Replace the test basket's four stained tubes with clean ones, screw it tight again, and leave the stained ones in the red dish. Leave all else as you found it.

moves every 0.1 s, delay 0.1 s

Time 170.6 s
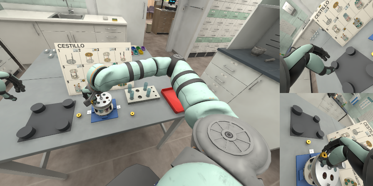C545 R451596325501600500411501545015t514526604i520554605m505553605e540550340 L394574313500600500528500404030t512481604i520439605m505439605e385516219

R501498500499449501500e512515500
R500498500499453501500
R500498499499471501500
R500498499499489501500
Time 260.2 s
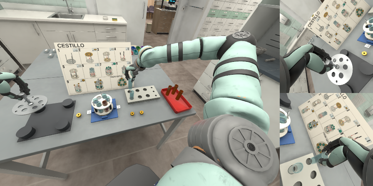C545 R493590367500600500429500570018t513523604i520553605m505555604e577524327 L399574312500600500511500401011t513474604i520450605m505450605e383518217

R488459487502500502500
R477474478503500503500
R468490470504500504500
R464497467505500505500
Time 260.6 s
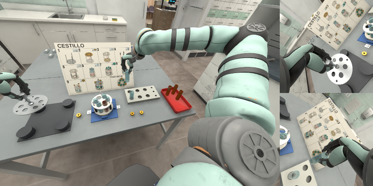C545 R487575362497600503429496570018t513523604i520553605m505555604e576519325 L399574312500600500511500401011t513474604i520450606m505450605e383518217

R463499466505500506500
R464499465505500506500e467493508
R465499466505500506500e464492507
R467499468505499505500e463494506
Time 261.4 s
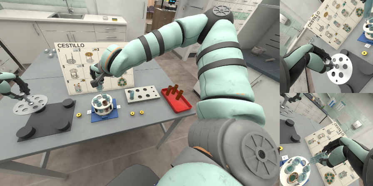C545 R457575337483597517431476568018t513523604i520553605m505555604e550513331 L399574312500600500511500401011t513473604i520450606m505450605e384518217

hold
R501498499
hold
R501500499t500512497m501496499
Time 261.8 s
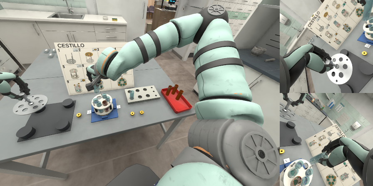C545 R455575335482597517431475568018t513523604i520553605m505555604e548513331 L399574312500600500511500401011t513473604i520450606m505450605e383518217

R501508499
R500516499499500499500
R500518499
R501517499
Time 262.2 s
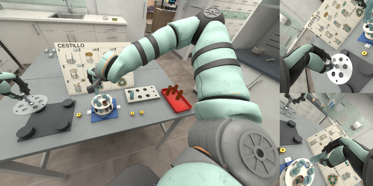C545 R455579335482597517431476568018t511523604i520553605m506555605e547515332 L399574312500600500511500401011t513474604i520450606m505450605e383518217

R501512499
R501506499500500500500
R501503499
R501501499
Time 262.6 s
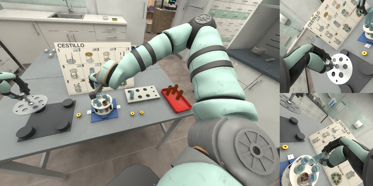C545 R455585335483597516431476568018t511523604i520553605m506555605e545518333 L399574312500600500511500401011t513473604i520450606m505450605e383518217

R502500498t503512497m499494498
R504499496
R504498496
R503498497
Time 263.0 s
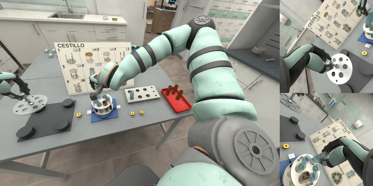C545 R456586335483597516431476568018t512523604i520553605m505555605e545519334 L399574312500600500511500401011t513473604i520450606m505450605e383518217

R500499499498500497500
R497499502495500495500
R496499503493500493500
R495499504493500492500
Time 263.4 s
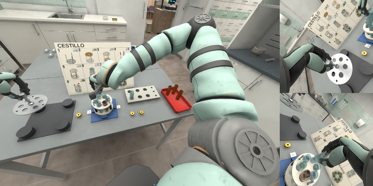C545 R456586335486598513430481569018t513523604i520553605m505555605e544518333 L399574312500600500511500401011t513473604i520450606m505450605e383518217

R495499504493500493500
R495499504493500494500e489495497
R496501504495500495500 Lt502490497i499507498
R497501502498500497500
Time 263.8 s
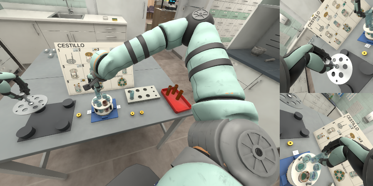C545 R454586337497600502428497570018t513523604i520553605m505555605e541515332 L399574312500600500511500401011t513474604i520450606m505450605e383518217

R499500501
hold
R501498499500500500500
hold
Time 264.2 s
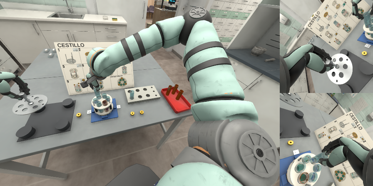C545 R453587338500600500428500570018t513523604i520553605m505555605e539515332 L399574312500600500511500401011t514474604i521451606m505450605e384517217

hold
R501509499
R501520499
R501522499
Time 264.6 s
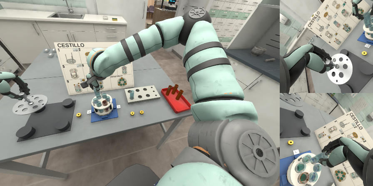C545 R453589338500600500428500570018t513523604i520553605m505555605e538516332 L399574312500600500511500401011t514474604i521451606m505450605e383517217

R501519499
R501513499 Lt501490497m501503499
R501507499
R501505499
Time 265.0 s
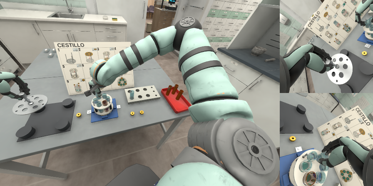C545 R453598338500600499428500570018t513523604i520553605m505555605e536521334 L399574312500600500511500401011t514474604i521451606m505450605e384517217

R501505499
hold
hold
hold
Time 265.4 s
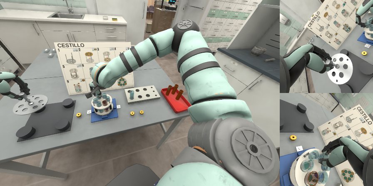C545 R453599338500600500428500570018t513523604i520553605m505555605e536522335 L399574312500600500511500401011t514474604i521451606m506450605e383518217

R501498499
R501495499
R501495499500500499500
hold
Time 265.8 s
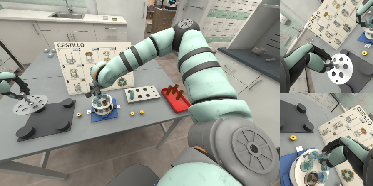C545 R453599338500600499428501570018t513523604i520553605m505555605e536522334 L399574312500600500511500401011t514474604i521451606m506450605e384518217

R501498499500500499500t500512497m500495498
hold
R501500499
R501501499
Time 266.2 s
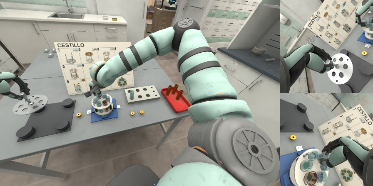C545 R453599338502600499428502570018t512523604i520553605m505555605e535521334 L399574312500600500511500401011t514474604i521451606m506450605e384517217

R501501499
R501501499
hold
hold
hold
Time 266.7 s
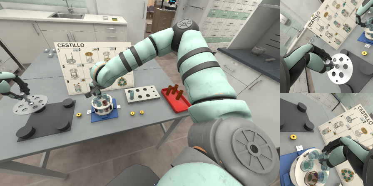C545 R453599338502600499428502570018t512523604i520553605m505555605e535522335 L399574312500600500511500401011t514474604i521451606m506450605e383518217

R501498499
R501495499
R501495499499500501500
hold
R501498499499500501500
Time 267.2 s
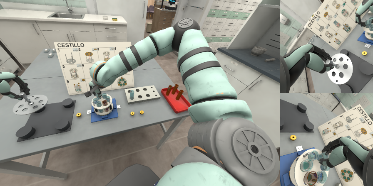C545 R453598338501600499428502570018t512523604i520553605m505555605e536521334 L399574312500600500511500401011t514474604i521451606m506450605e384517217

R501499499t502512497i499494498
R501500499
R501501499
R501502499
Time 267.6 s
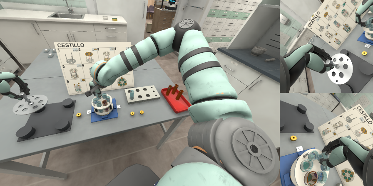C545 R453599338500600498428502570018t512523604i520553605m505555605e536522334 L399574312500600500511500401011t514474604i521451606m506450605e383517217

R501502499
hold
hold
R501498500
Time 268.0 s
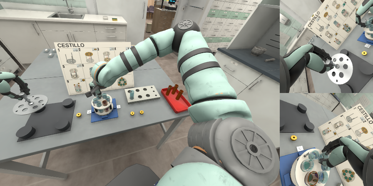C545 R453599338500600498428502570018t512523604i520553605m505555605e536522335 L399574312500600500511500401011t514474604i521451606m506450605e383518217

R501495500
R501495499502500500500
R501497498503500501500 Lt502490497i498508497
R501498499503500501500
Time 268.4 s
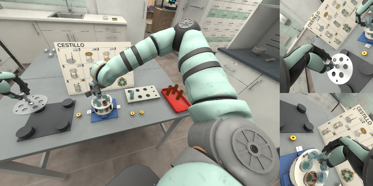C545 R453598338500600499428501570018t512523604i520553605m505555605e536522334 L399574312500600500511500401011t514474604i521451606m506450605e384517217

R501499499
R501501499500500500500
hold
R501501499
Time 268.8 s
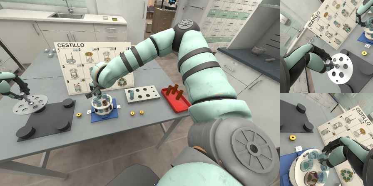C545 R453599338500600501428499570018t512523604i520553605m505555605e536522335 L399574312500600500511500401011t514474604i521451606m506450605e384517217

R501501499
hold
R501500499
hold
hold
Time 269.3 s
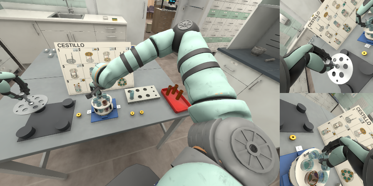C545 R453599338500600501428499570018t512523604i520553605m505555605e536522335 L399574312500600500511500401011t514474604i521451606m506450605e383517217

R500498499
R500496499
R501496500499500501500
R501496499498500501500
R501498499
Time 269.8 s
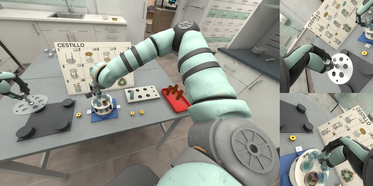C545 R453599338499600500428499570018t512523604i520553605m505555605e537522335 L399574312500600500511500401011t514474604i521451606m506450605e384517217

R501499499
R501500499
R501501499
R500501499
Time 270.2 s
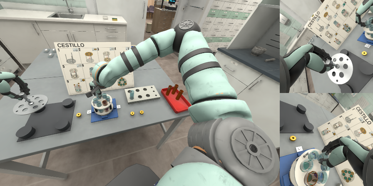C545 R453599338499600499428500570018t512523604i520553605m505555605e537522335 L399574312500600500511500401011t514474604i521451606m506450605e383517217

R500501499e497500500
R501501499e497501500
Re498500500
hold
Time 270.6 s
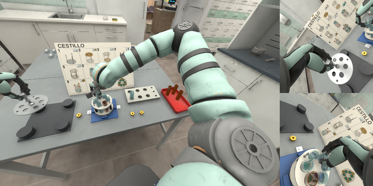C545 R452600338499600499428500570018t512523604i520553605m505555605e536523335 L399574312500600500511500401011t514474604i521451606m506450605e383518217

hold
R501498499
R501495499
R501495499499500498500
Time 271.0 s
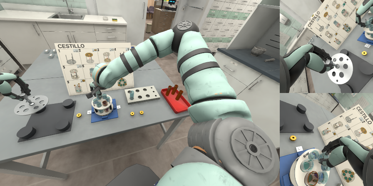C545 R453600338499600499428500570018t512523604i520553605m505555605e536522335 L399575312500600500511500401011t514474604i521451606m506450605e383518218

R501496499499500497500
R501498498500500498500
R501499499500500499500
R501500499t503512497i499494499m500494497
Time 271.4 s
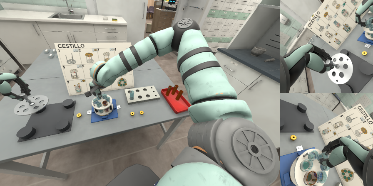C545 R453599338502600498428503570018t512523604i520553605m505555605e535521334 L399575312500600500511500401011t514474604i521451606m506450605e383518217

R501501499
R501501499
R501501499
hold
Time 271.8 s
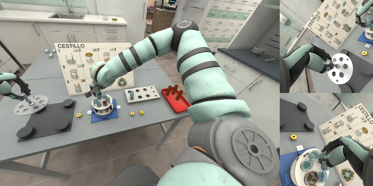C545 R453600338502600498428503570018t514522604i520553606m505554604e535522334 L399574312500600500511500401011t514474604i521451606m506450605e383518217

hold
R501498499
R501496499t500512497m499495499
R501496499502500501500
R501497499504500501500
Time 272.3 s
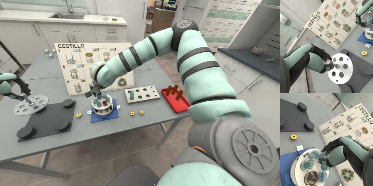C545 R453600338502600498428503570018t514522604i520553606m505554604e535521334 L399575312500600500511500401011t514474604i521451606m506450605e383518217

hold
R501499499501500500500
R501500499
R501501499
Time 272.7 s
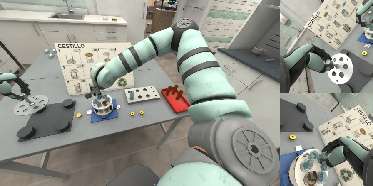C545 R453599338502600501428500570018t513523604i520553606m504554605e535521334 L399574312500600500511500401011t514474604i521451606m506450605e383518218

R501501499
R501501499
R501501499
hold
R501501500t499512497
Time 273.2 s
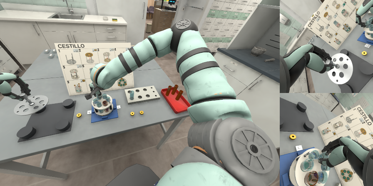C545 R453600338502600502428500570018t513523604i520553606m504554605e534522335 L399575312500600500511500401011t514474604i521451606m506450605e383518218

hold
hold
R501498499
R501495499
R501495500498500502500
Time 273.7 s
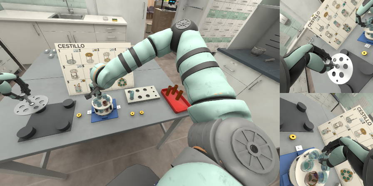C545 R453600338502600501428500570018t512523604i520553606m504555605e534522335 L399575312500600500511500401011t514474604i521451606m506450605e383518218

R501496499496500503500
R502498499497500502500
R502499499499500501500
R501500499
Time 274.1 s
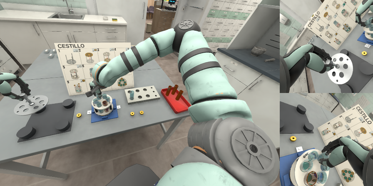C545 R453599338499600498428501570018t512523604i520553606m504555605e537522335 L399574312500600500511500401011t514474604i521451606m506450605e383518217

R500501499
R500502499
R501501499
R501500499
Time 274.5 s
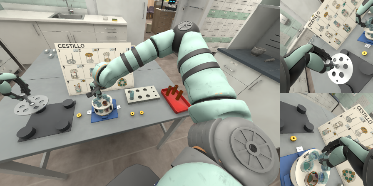C545 R453600338499600497428501570018t511523604i520552606m504555605e536523335 L399575312500600500511500401011t514474604i521451606m506450605e383518217

hold
hold
R501497499
R501495499
R501495499502500501500
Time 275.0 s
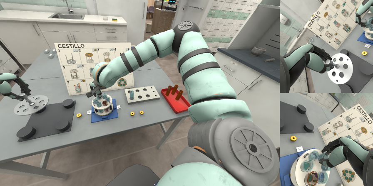C545 R453600338499600497428501570018t511523604i520552606m504555605e536523335 L399575312500600500511500401011t514474604i521451606m506450605e383518218

R501496499503500501500
R501498499503500501500t502511497m501494497
hold
R501500499500500500500
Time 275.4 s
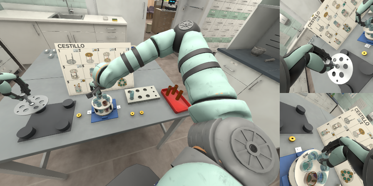C545 R453599338497600501428497570018t512523604i520552606m505555605e537522335 L399574312500600500511500401011t514474604i521451606m506450605e383518218

R501501499
R501502499
R501503499
hold
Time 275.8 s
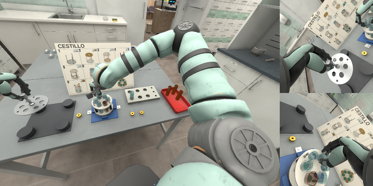C545 R452599338497600501428498570018t512523604i520552606m505555604e537523335 L399574312500600500511500401011t514474604i521451606m506450605e383518218

hold
R501498499
R501495499500500499500
R501495499500500497500
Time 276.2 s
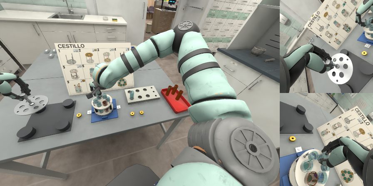C545 R452599338498600501428498570018t512523604i520552606m505555604e537523335 L399575312500600500511500401011t514474604i521451606m506450605e383518218

R501496499499500494500
hold
R501498499
R502500499
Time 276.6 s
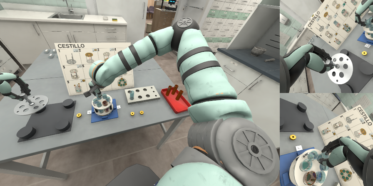C545 R453598338503600500428503570018t512523604i520552606m505555604e535521334 L399575312500600500511500401011t514474604i521451606m506450605e384518218

R502501499
R501502499
hold
R501500499
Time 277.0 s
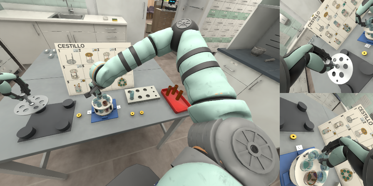C545 R453599338503600500428503570018t512523604i520553606m505555604e535521334 L399575312500600500511500401011t514474604i521451606m506450605e383518217

hold
hold
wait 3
R502499499
hold
